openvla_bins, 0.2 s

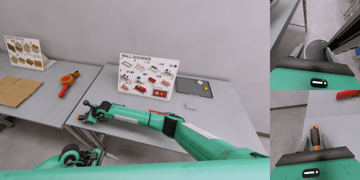R -330 183 720, -77 36 52, 9 -75 65, 48. L -113 384 530, 74 55 38, -22 74 -64, 81. Base. Head -2 49. Camera 684, 0 -66 -75

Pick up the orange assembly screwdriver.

128 129 129 128 128 128 111 128 128 128 128 128 128 187 128 128 128 128 128
